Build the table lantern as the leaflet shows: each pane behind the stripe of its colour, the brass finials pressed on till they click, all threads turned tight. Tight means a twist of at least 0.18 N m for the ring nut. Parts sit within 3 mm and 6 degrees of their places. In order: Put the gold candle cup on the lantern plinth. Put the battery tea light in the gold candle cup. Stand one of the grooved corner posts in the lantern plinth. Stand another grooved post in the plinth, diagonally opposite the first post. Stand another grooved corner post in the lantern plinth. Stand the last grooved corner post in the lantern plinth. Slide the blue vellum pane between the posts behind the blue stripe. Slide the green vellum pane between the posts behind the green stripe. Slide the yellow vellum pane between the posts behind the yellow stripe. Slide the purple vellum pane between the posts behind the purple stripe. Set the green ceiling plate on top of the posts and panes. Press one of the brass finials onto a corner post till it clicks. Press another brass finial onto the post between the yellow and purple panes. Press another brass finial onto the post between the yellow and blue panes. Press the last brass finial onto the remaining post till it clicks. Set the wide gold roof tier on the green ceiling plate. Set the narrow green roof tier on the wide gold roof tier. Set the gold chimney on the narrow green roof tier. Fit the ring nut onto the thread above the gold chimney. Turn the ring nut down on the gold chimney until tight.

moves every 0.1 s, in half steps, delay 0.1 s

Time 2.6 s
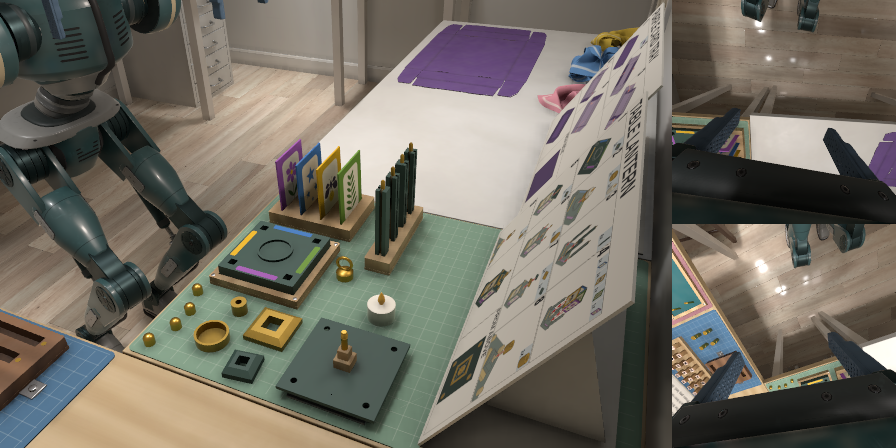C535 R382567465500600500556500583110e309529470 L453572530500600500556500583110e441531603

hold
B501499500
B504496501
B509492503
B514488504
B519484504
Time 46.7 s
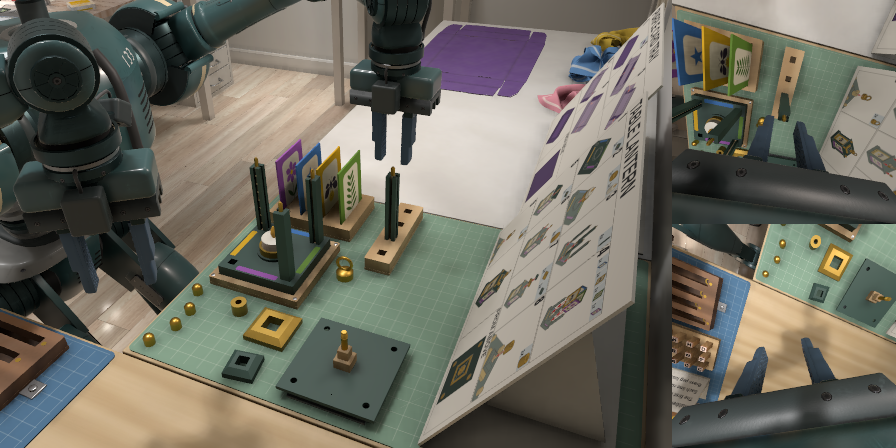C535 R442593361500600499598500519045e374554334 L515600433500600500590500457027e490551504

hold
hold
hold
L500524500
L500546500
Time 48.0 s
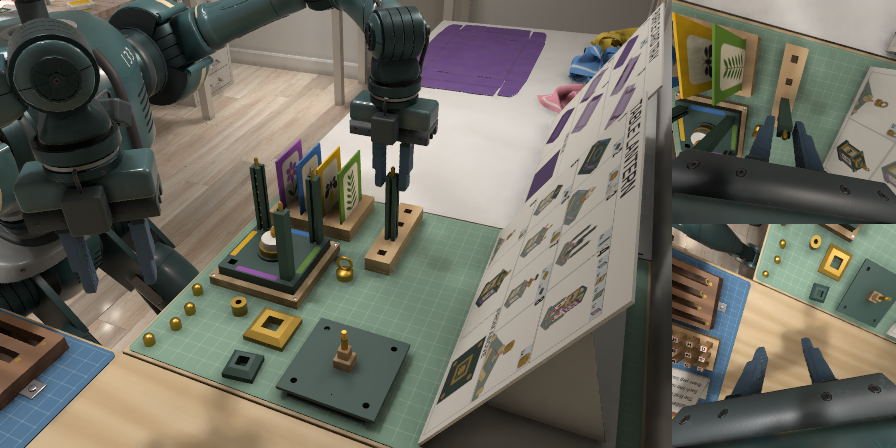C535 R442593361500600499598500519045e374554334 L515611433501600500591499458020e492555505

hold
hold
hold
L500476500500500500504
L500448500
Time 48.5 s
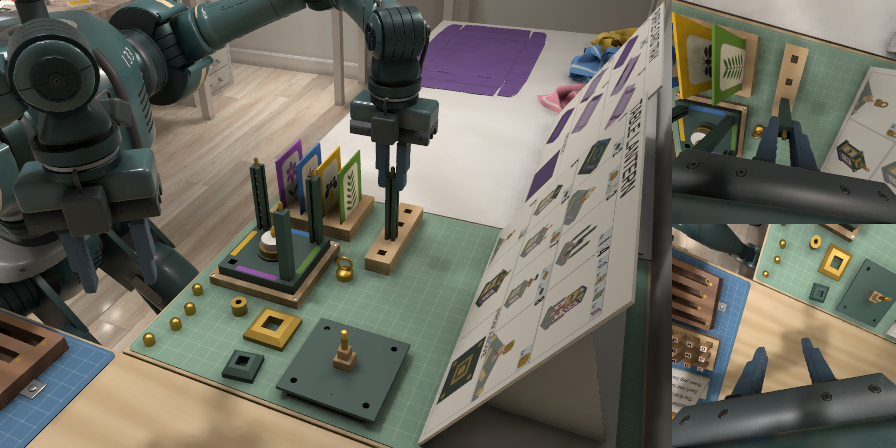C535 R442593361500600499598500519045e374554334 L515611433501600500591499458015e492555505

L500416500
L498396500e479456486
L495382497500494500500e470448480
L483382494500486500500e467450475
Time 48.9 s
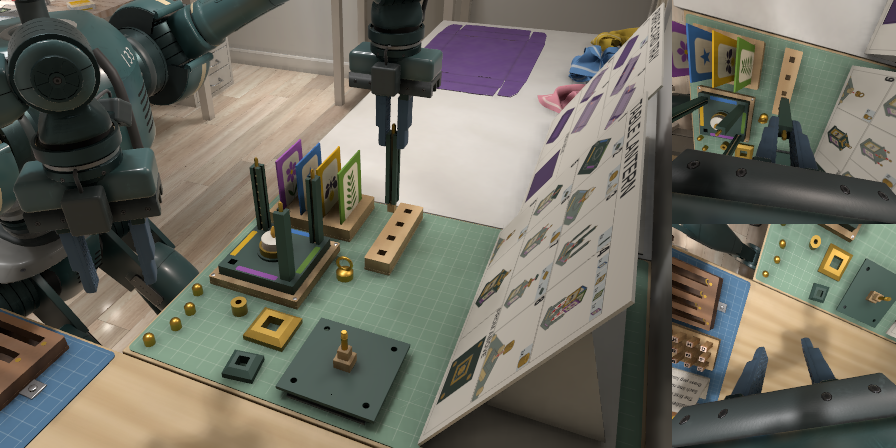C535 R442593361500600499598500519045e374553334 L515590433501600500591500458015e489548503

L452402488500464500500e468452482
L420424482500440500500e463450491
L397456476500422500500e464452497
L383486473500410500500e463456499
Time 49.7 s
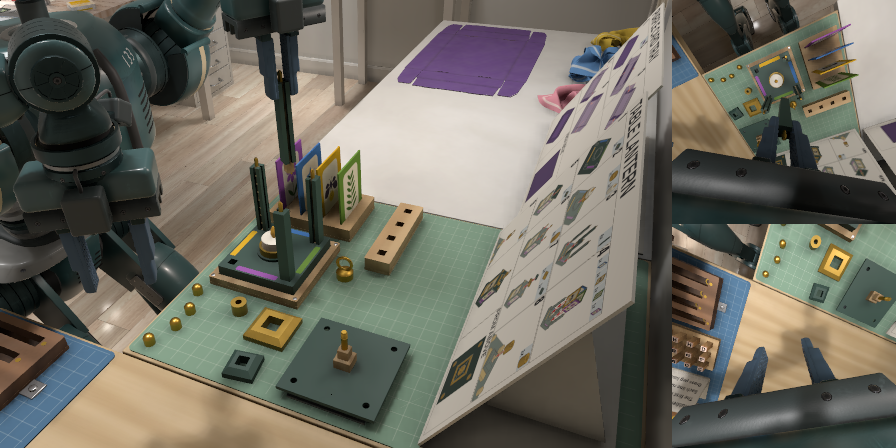C535 R442593361500600499598500519045e374554334 L476571424501600500583499556015e472527498

L403558478500424502500e477488478
L428584482500444502500e493502478
L461604490500468502500e505510479
L484608496e515518481
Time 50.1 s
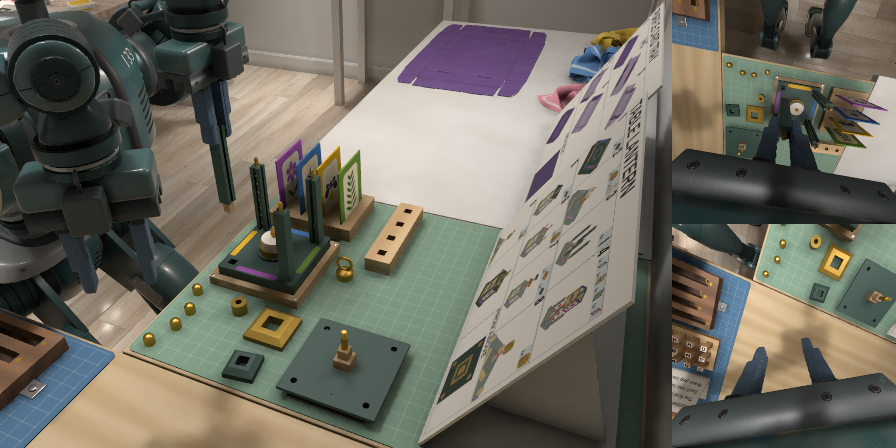C535 R442593361500600499598500519045e374554334 L457586419501600501545499589015e466523493

L498584500e518518486
L500554500e513512491
L500524500
hold
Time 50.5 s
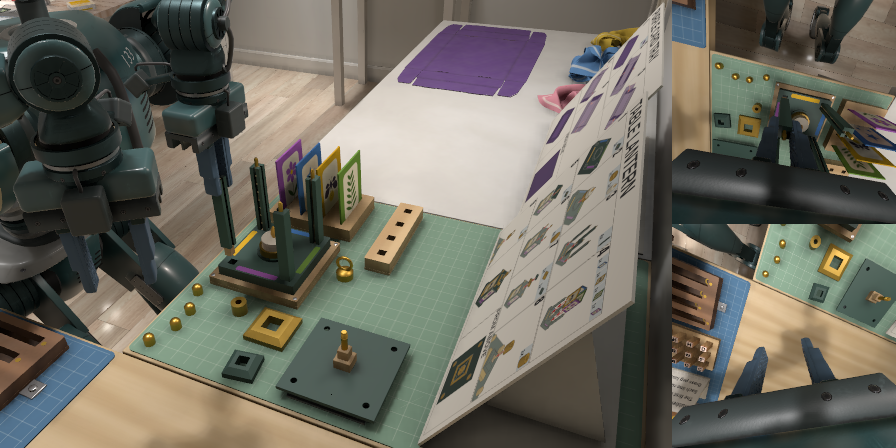C535 R442593361500600499598500519045e374553334 L456602419500600500543499590015e469526490

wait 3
L500500500
L502504500
L501510502
L501512502
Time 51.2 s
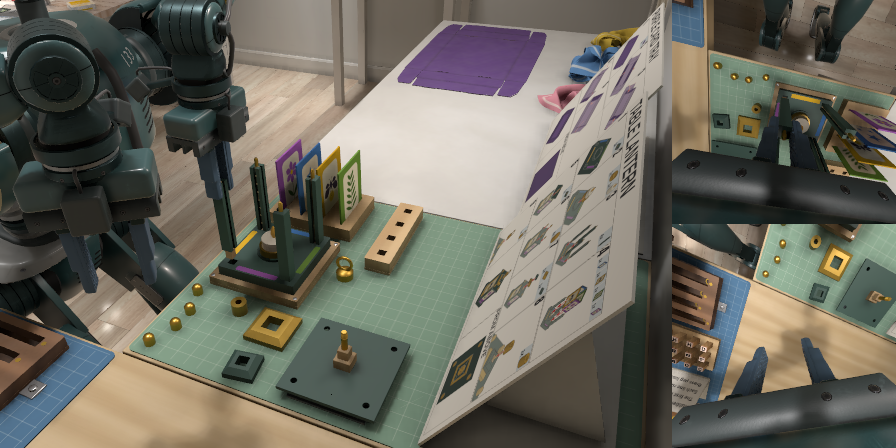C535 R442593361500600499598500519045e374553334 L456603419501600500543499590015e469527489

L500510500
L500510500
L500510500
L500510500
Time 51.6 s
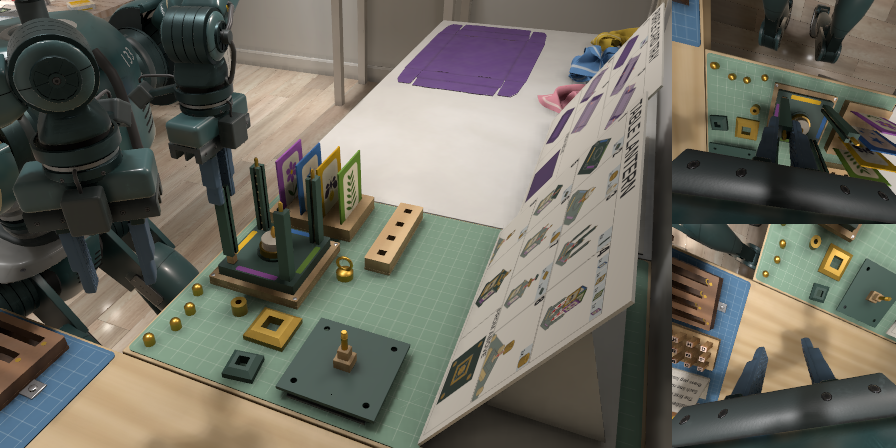C535 R442593361500600499598500519045e374553334 L456605419500600500543499590015e470527489

L500510500
L500512500
L500510500
L500510500
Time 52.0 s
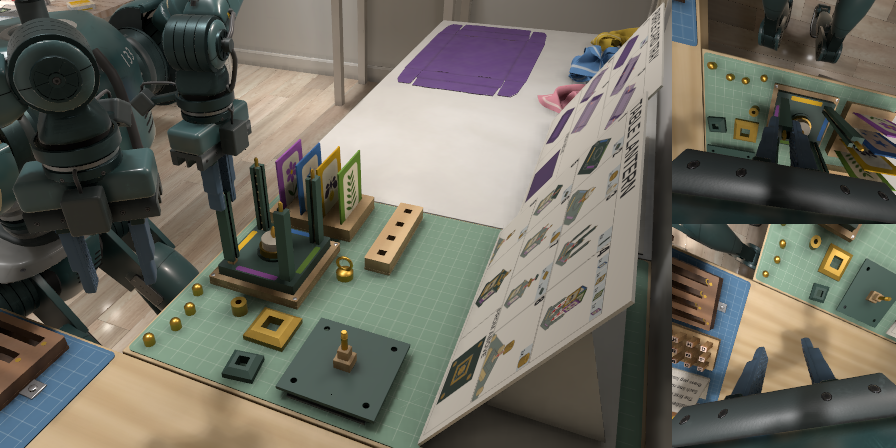C535 R442593361500600499598500519045e374553334 L456608419500600500543499590015e470528488

L500510500500500500510
L500506500500500500509
hold
hold
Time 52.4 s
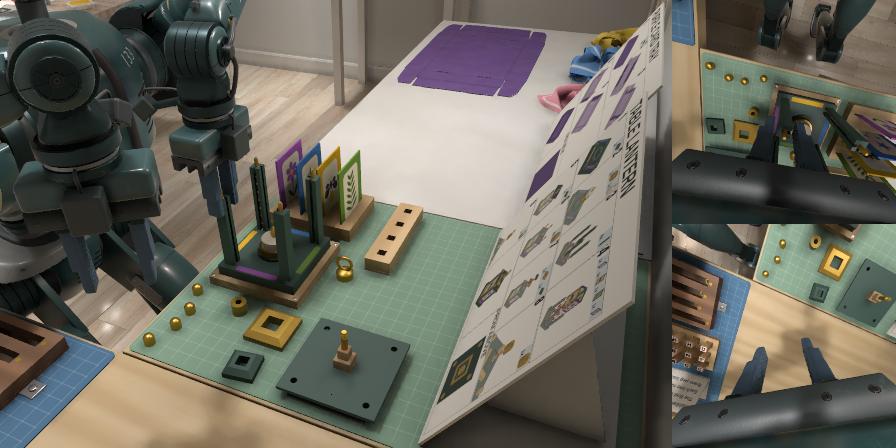C535 R442593361500600499598500519045e374553334 L457609419500600500543499590024e471529488

hold
hold
L500474500
L500444502e487482517
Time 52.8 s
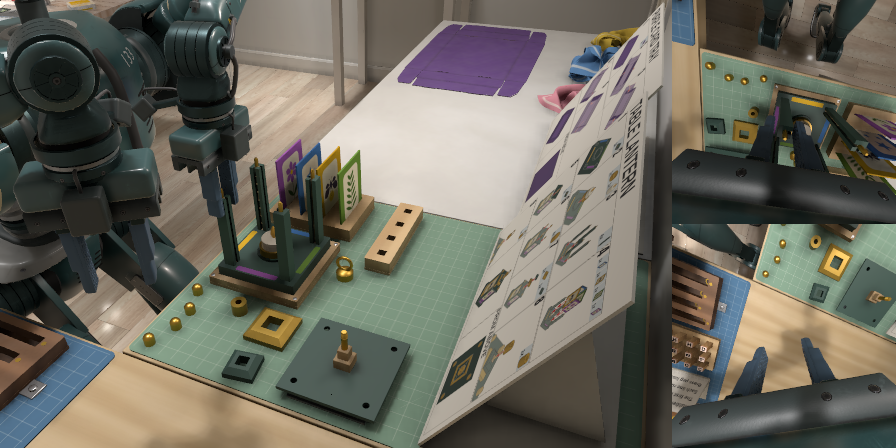C535 R442593361500600499598500519045e374553334 L456609419500600501543499590024e471529488

L506420510500508500500e488478530
L515412520500524500500e499486543
L533448548500552500500e526508560
L548492572500578500493e549530576
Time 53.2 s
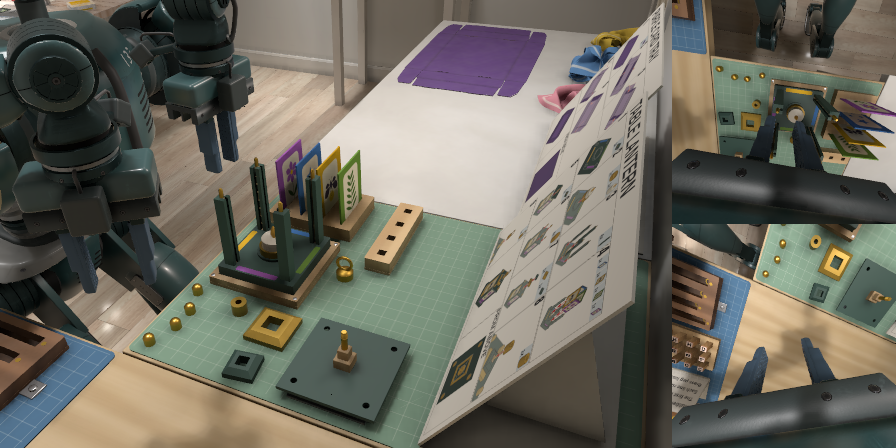C535 R442593361500600500598500519045e374553334 L459592423501600500555500584024e469525494

L556518582500588500500e555544584
L558524583500592500500e551552585
L556526582502592500500e543556585
L555528584502592500500e532556586
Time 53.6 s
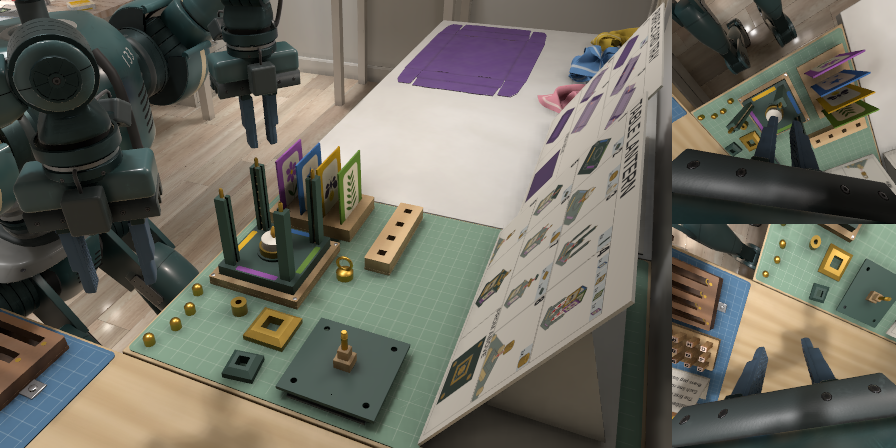C535 R442593361500600500598500519045e374554334 L471595441500600500595500532017e480534513

L555528584500592498500e524558586
L554528580500588498500e514558582
L538532555500562500500e507544553
L521536532502536500500
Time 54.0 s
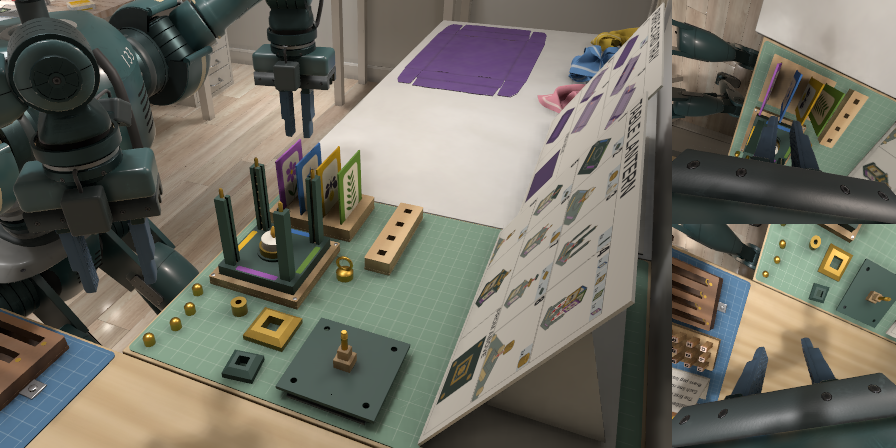C535 R442593361500600499598500519045e374554334 L481601457501600499596499473017e485547532

L509524513502518499500
hold
L500500500500500500500
hold
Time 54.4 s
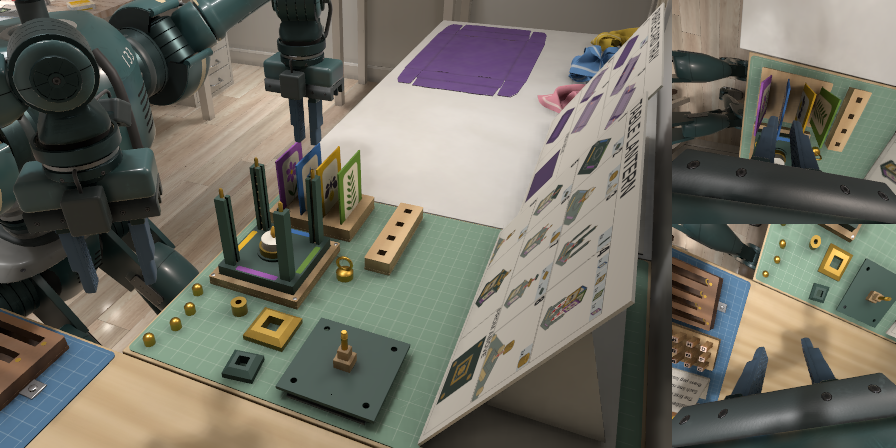C535 R442593361500600499598500519045e374554334 L484606461501600500590499457017e486551536

L500504500
L500526498
L500548498
L500554500
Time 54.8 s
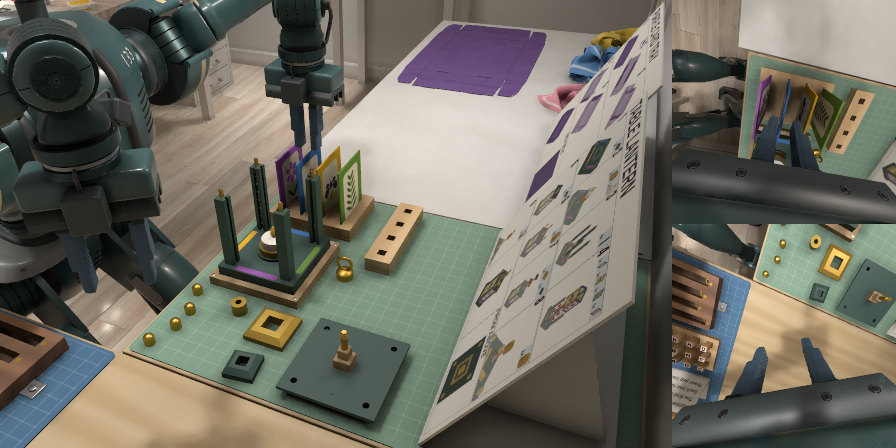C535 R442593361500600499598500519045e374553334 L484610461501600500590500457017e487552536

L498544500
L498524500
hold
L500500502
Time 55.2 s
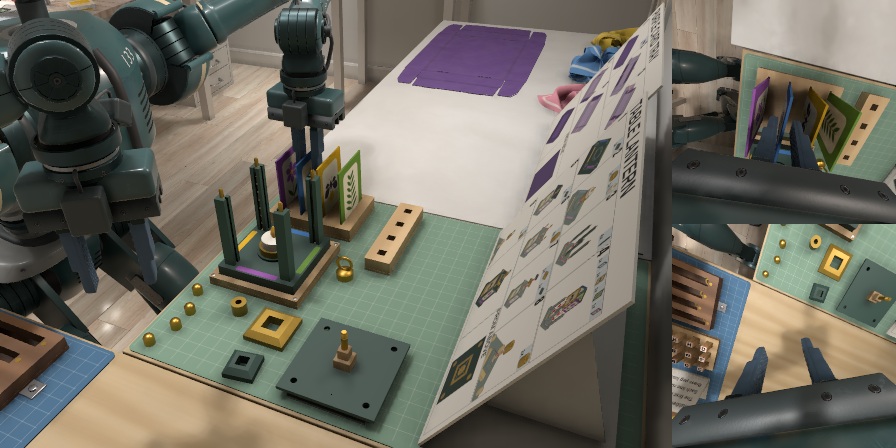C535 R442593361500600499598500519045e374553334 L484617461501600500590499457017e489556535

L500500502500500500496
L500500500
L500500498500500500497
hold
